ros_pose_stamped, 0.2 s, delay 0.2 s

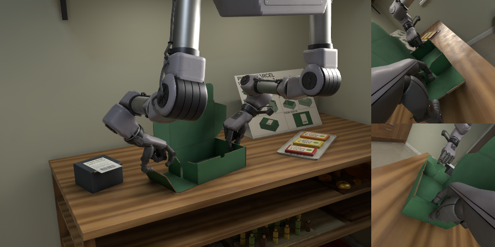R 270 -113 56, 2 8 -100, 11 99 8, 0, tips 14 48 124, 22 66 124, 5 45 63, -12 43 56, -28 40 51. L 242 225 63, 2 -9 -100, -12 99 -10, 27, tips 15 -19 107, 24 -77 110, 5 -43 75, -11 -40 66, -27 -38 60. Base. Camera -748 745 525, 81 -52 -27, -54 -84 -3
right_pose: {position: {x: 0.2696, y: -0.1130, z: 0.0556}, orientation: {x: 0.055, y: 0.998, z: 0.041, w: 0.006}}
right_gripper: {position: 0.0000}
right_thumb: {thumb_x: 0.0141, thumb_y: 0.0476, thumb_z: 0.1244}
right_index: {index_x: 0.0222, index_y: 0.0664, index_z: 0.1245}
right_middle: {middle_x: 0.0050, middle_y: 0.0451, middle_z: 0.0626}
right_ring: {ring_x: -0.0118, ring_y: 0.0433, ring_z: 0.0559}
right_little: {little_x: -0.0278, little_y: 0.0403, little_z: 0.0513}
left_pose: {position: {x: 0.2420, y: 0.2247, z: 0.0628}, orientation: {x: -0.061, y: 0.997, z: -0.047, w: 0.007}}
left_gripper: {position: 0.0265}
left_thumb: {thumb_x: 0.0155, thumb_y: -0.0187, thumb_z: 0.1068}
left_index: {index_x: 0.0236, index_y: -0.0770, index_z: 0.1101}
left_middle: {middle_x: 0.0050, middle_y: -0.0435, middle_z: 0.0747}
left_ring: {ring_x: -0.0113, ring_y: -0.0400, ring_z: 0.0665}
left_little: {little_x: -0.0270, little_y: -0.0376, little_z: 0.0598}
base: {forward: 0.0000, left: 0.0000, turn_left: 0.000}

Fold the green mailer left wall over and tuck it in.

right_pose: {position: {x: 0.2685, y: -0.1125, z: 0.0527}, orientation: {x: 0.056, y: 0.998, z: 0.041, w: 0.004}}
right_thumb: {thumb_x: 0.0176, thumb_y: 0.0603, thumb_z: 0.1197}
right_index: {index_x: 0.0222, index_y: 0.0631, index_z: 0.1235}
right_middle: {middle_x: 0.0050, middle_y: 0.0447, middle_z: 0.0624}
right_ring: {ring_x: -0.0117, ring_y: 0.0428, ring_z: 0.0561}
right_little: {little_x: -0.0275, little_y: 0.0399, little_z: 0.0517}
left_pose: {position: {x: 0.2402, y: 0.2254, z: 0.0576}, orientation: {x: -0.062, y: 0.997, z: -0.053, w: 0.006}}
left_gripper: {position: 0.0278}
left_thumb: {thumb_x: 0.0155, thumb_y: -0.0173, thumb_z: 0.1080}
left_index: {index_x: 0.0238, index_y: -0.0767, index_z: 0.1099}
left_middle: {middle_x: 0.0050, middle_y: -0.0435, middle_z: 0.0748}
left_ring: {ring_x: -0.0113, ring_y: -0.0402, ring_z: 0.0661}
left_little: {little_x: -0.0271, little_y: -0.0376, little_z: 0.0599}
